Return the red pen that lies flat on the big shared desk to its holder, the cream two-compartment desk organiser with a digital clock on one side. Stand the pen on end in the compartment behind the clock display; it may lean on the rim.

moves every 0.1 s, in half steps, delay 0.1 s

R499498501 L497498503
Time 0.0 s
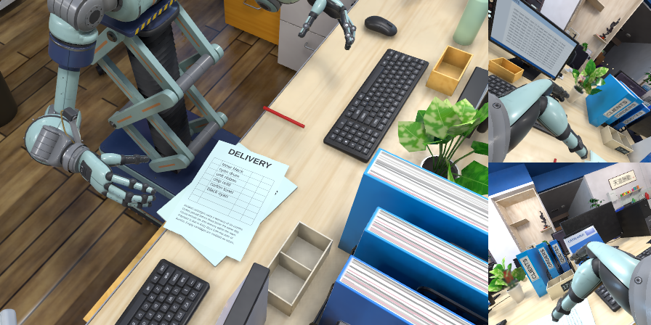C556 R446702381591538515528470409096t515488623i521606624m504606625r487607622e367745453 L547695477479540411402492520096t515512623i521394624m504394625r487393622e515734580

Rm500498500
Ri498500500m500481499r500489501 L499498501
Ri496500500m500456485r500458494
Ri495500500m502446462r502437467
Rm502461457r503451448
Ri498500500m502484470r502480459
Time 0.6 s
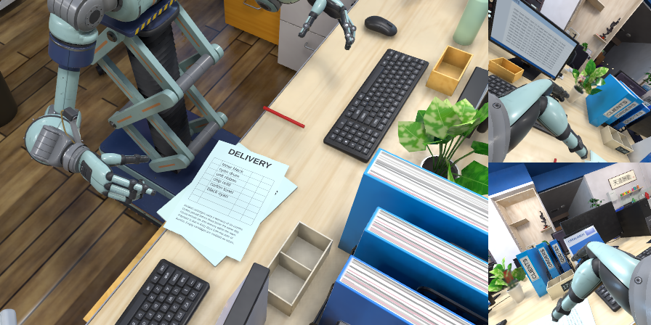C556 R446702381591538515528471409075t515488623i517605624m505552598r489549601e367745453 L547695477479540411402492520096t515512623i521394624m504394625r487393622e515734580

Rr501497481
Rm500499494r500499493
Ri500499500m500500496r500500495
R500500506496498501500t500503501i500496501
R505500512491496502500t500507501i500494501
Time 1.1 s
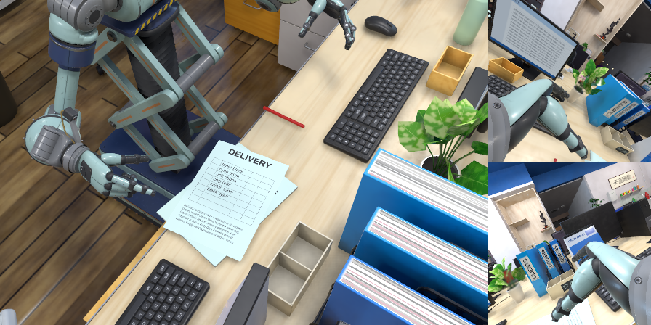C556 R446702381591538515528470409071t515488623i515604624m506544575r490540567e367745453 L547695477479540411402492520096t515512623i521394624m504394625r487393622e515734580

R515502522486490505500t500510501i500492501
R525506531481484509500t500511500i500490500
R534512540477480510500t500509499i500490496
R540516547473478511500t500509494i500490491
R544514552471476510500t500510488i500491487
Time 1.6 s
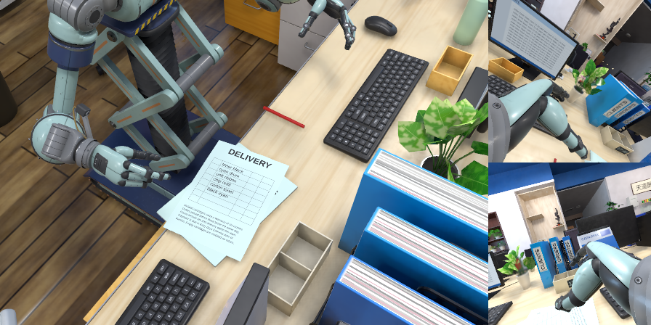C556 R454705390585549520544456421045t515505623i516586621m506544575r490540567e366745453 L547695477479540411402492520096t515512623i521394624m504394625r487393622e515734580

R544510552470476508500t500511484i500491487
R544510549470478508500t501509488i501491492
R543508547469478507500t501509494i501491497
R540506547469478507500t501509498i501490499e522498474
R540504547470478506500t501510499i501494499
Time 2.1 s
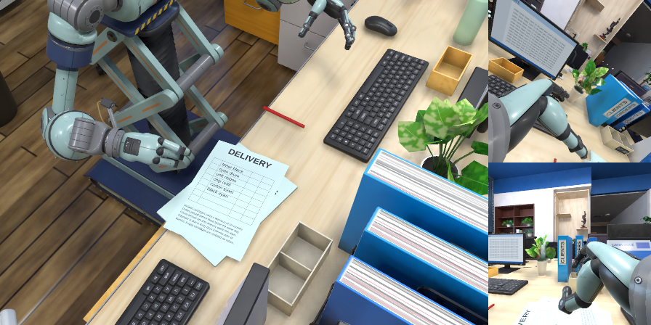C556 R466709403576562521562441448021t517521607i517571608m506544575r490540567e367744451 L547695477479540411402492520096t515512623i521394624m504394625r487393622e515734580

R540506547471478507500i501495500
R537508547470478508500t500499499i501496498m500500499r500500499
R537508547469478507500t499494500i500499500m500499500
R539510549469478507500t500497500i500499500m500499500
R540514550470480508500t500503501m500500501
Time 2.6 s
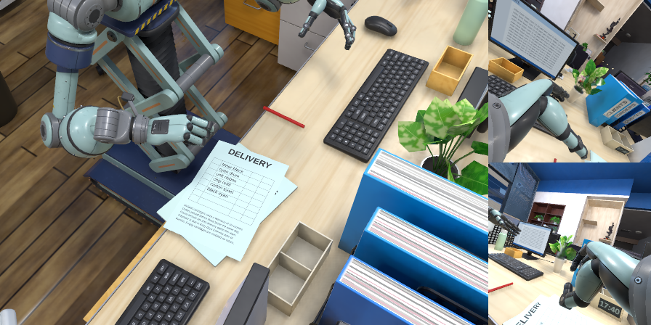C556 R477712416567572516574436480017t517522606i518566607m506543574r490540566e370743445 L547695477479540411402492520096t515512623i521394624m504394625r487393622e515734580

R541514552468480510500m500501500e539494462
R541514552468478510500t501504500e546494461
R544514552471478510500t501505498i501495498m500500498r500500499
R543516553471478510500t500501499i500500501m500500501r500500501
R544516554470478508500t500501500i500499500m500500501r500500501
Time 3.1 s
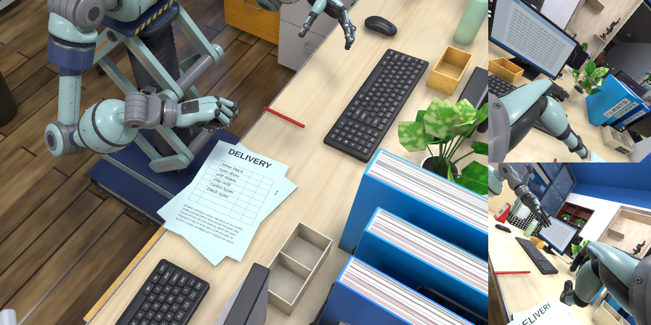C556 R489717430558581506580442513009t518529605i518563607m506543573r490540565e378741436 L547695477479540411402492520096t515512623i521394624m504394625r487393622e515734580

R541516554470478508500t500499501i499502501m500500501
R540516553470478508500e568494473
R540514553470478508500
R539514551470478508500
R536516548470478506500
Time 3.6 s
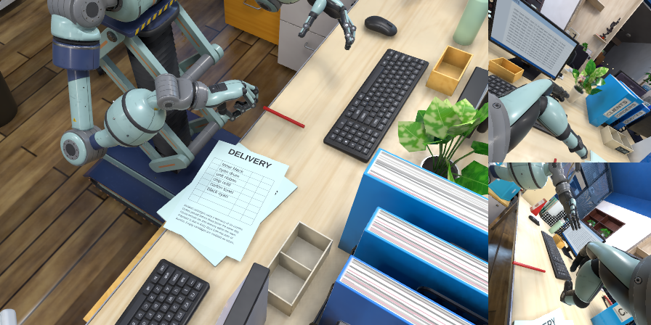C556 R499721442551586494579455542011t518528606i517565608m506543574r490540566e389739430 L547695477479540411402492520096t515512623i521394624m504394625r487393622e515734580

R536516548470476506500
R535514547471476507500
R535514547471476507500e571490495
R535516547471476507500e571490501
R535516547471476507500e571486501
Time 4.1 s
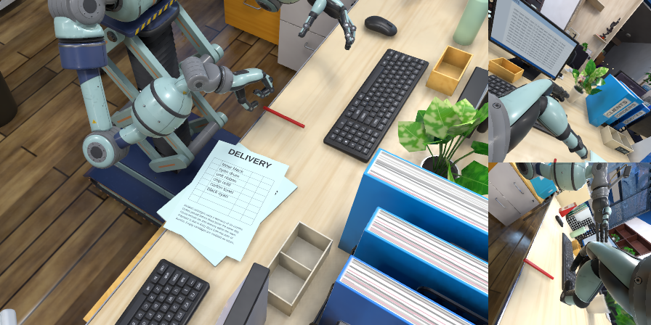C556 R510726455548585480568478570011t518528606i517565608m506543574r490540566e408736427 L547695477479540411402492520096t515512623i521394624m504394625r487393622e515734580

R533514545471478507500e569484502
R531512543473480506500e564486504
R522510534478484506500
R513508523486490505500
R505504514491494502500
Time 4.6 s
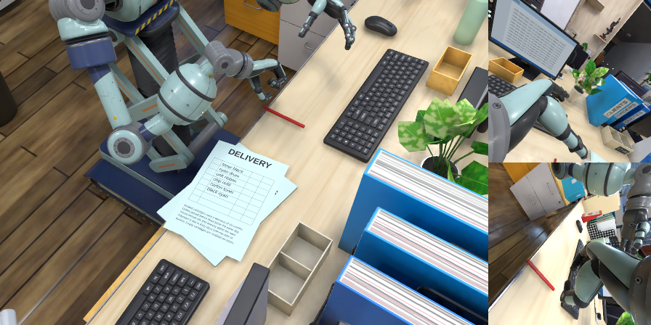C556 R518730464548582469556499583011t518528606i517565608m506543574r490540566e422733428 L547695477479540411402492520096t515512623i521394624m504394625r487393622e515734580

hold
hold
R499498501
hold
hold
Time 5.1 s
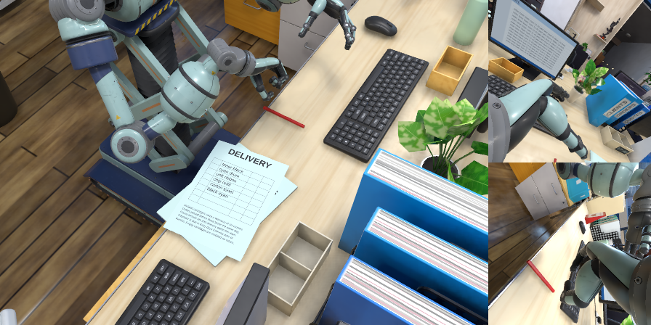C556 R518730465548582468555501584011t518528606i517565608m506543574r490540566e423732428 L547695477479540411402492520096t515512623i521394624m504394625r487393622e515734580

R497496503
hold
hold
R498500504
R498510504
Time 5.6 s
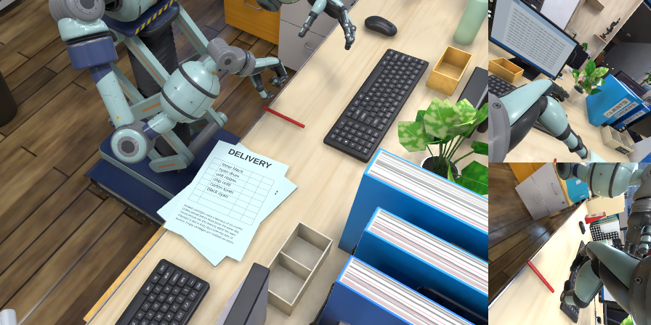C556 R518730465548582468555500584011t518528606i517565608m506543574r490540566e423732428 L547695477479540411402492520096t515512623i521394624m504394625r487393622e515734580

R498520507
R498530510
R497540511
R495552513
R497558511
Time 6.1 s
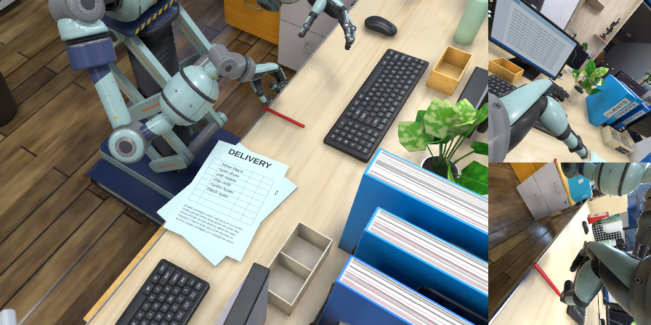C556 R518739467548582468555500584011t518528606i517565608m506543574r490540566e418736431 L547695477479540411402492520096t515512623i521394624m504394625r487393622e515734580

R497558511
R497556508
R497546506
R498536504
R498526504
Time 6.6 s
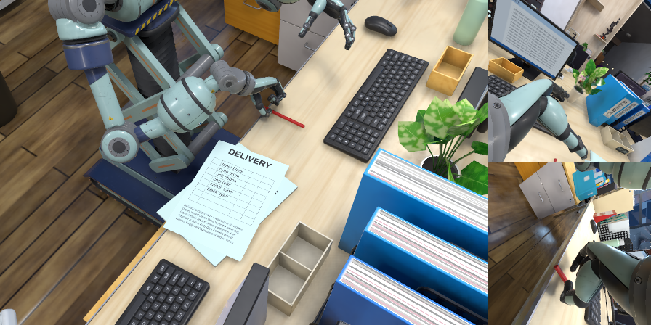C556 R518753469548582468555500584011t518528606i517565608m506543574r490540566e412740434 L547695477479540411402492520096t515512623i521394624m504394625r487393622e515734580

R499516501
R499508501
hold
hold
Rt500502500i500499500
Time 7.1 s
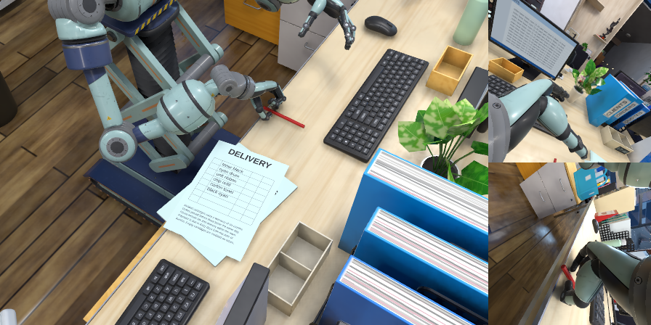C556 R518755469548582468555500584011t518528606i518565607m506543574r490540566e411740434 L547694477479540411402492520096t515512623i521394624m504394625r487393622e515734580

Rt500505500i501495500
hold
hold
Rt500502500i500496500
Ri500496501
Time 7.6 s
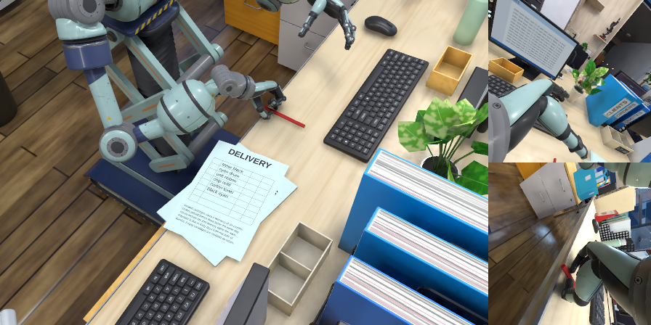C556 R518755469548582468555500584004t517533606i518561607m506543574r490540566e411740434 L547695477479540411402492520096t515512623i521394624m504394625r487393622e515734580

Rt500502500i500496501
Rt500503500i500496500
Rt500503500i500495500
Rt500498500i500497500
Rt501502498i501497498m500500499r500500499
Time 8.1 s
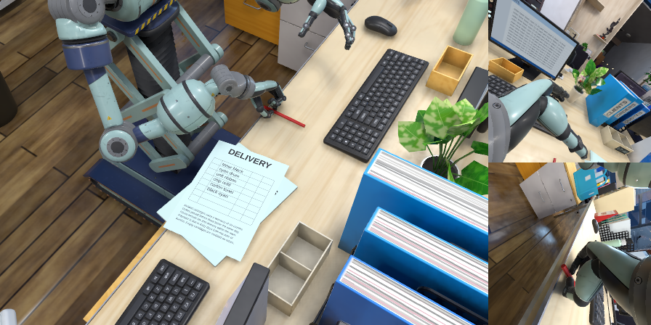C556 R518755469548582469555500584000t517535607i518557608m506543574r490540566e411740434 L547695477479540411402492520096t515512623i521394624m504394625r487393622e515734580

Rt501507496i501493496m500500497r500500497
R497500500t501511494i502491494m500500497
R497490500500500500500m500500497r500500497
R496478498501502499500t501512494i502490495m500500497r500500497e513498502
R497460494507508496500t501508496i501493497m500500497r500500497
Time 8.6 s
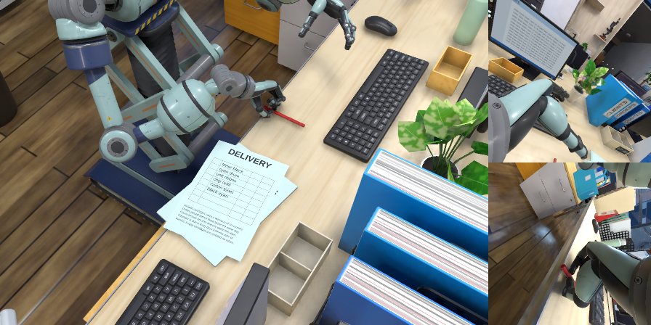C556 R518754469548582468555500583000t517535606i519556607m506543570r490540563e412740434 L547695477479540411402492520096t515512623i521394624m504394625r487393622e515734580

R498452491512514495500t501505498i501495498m500500497r500500497
R498448486517520492500m500500497r500501497
R497450481522524491500m500500497r500501497
R497452473523526493500m500500497
R497450467522528491500
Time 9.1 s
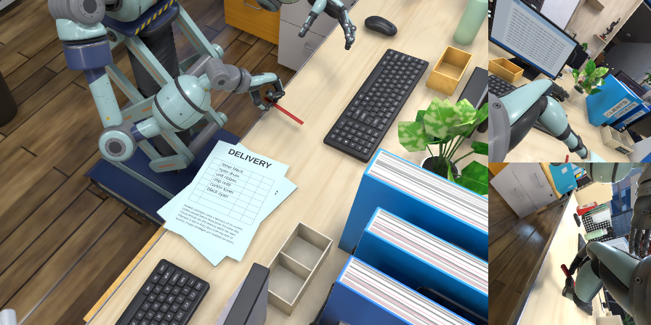C556 R517740464548584474569482570000t518535606i519556608m506544565r490541557e411741436 L547695477479540411402492520096t515512623i521394624m504394625r487393622e515734580

R496452463522528491500m500501498r500501499
R495454459523528490500
R495456453523528490500
R495458447523528490500m500501499r500501499e504504510
R496460445524528491500e507504510
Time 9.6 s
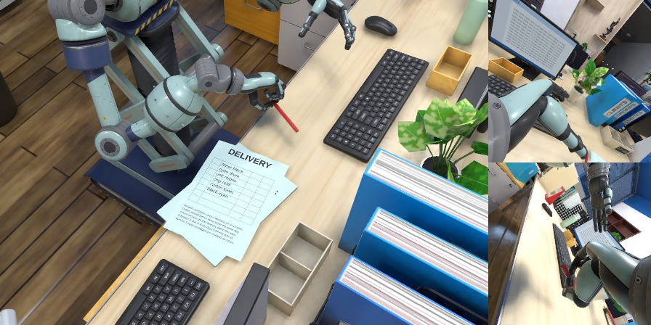C556 R517729453549585479581465547000t518535606i519556608m506545563r490542556e409742437 L547695477479540411402492520096t515512623i521394624m504394625r487393622e515734580

R496462442523528493500e508502506
R494464437522528491500e510500502
R495466435522528491500e510500502
R495468432523528490500e515500502
R496468430523528490500e518498502
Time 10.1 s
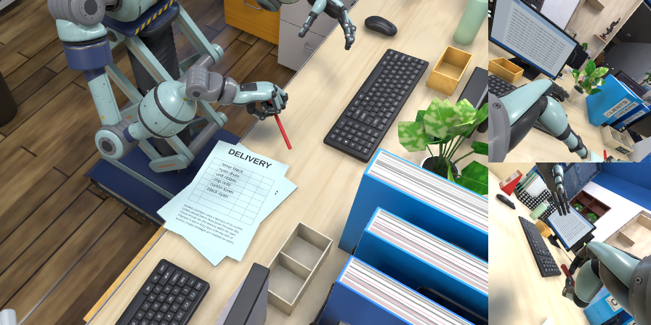C556 R516719434551585486586450512000t518535606i519556608m506545562r490543556e409744439 L547695477479540411402492520096t515512623i521394624m504394625r487393622e515734580

R496472428522528491500e521496500
R496472425522528491500e524494500
R496474425523528490500
R498474423523528490500
R498476421522528491500
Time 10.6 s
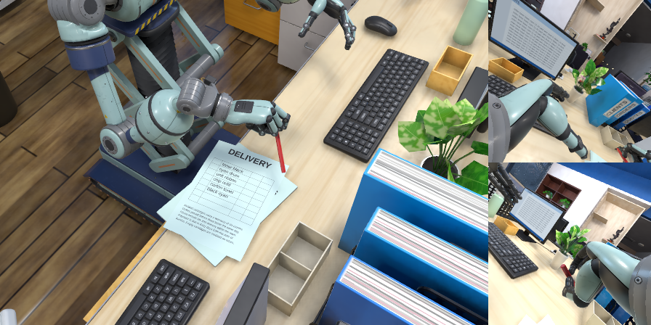C556 R516713416555583491581444482000t518535606i519556608m506545562r490543556e412743440 L547695477479540411402492520096t515512623i521394624m504394625r487393622e515734580

R498480421522528491500
R497482422523528490500
R497482422523528490500
R499484422522528491500
R502486422523528493500t501506497i500494497
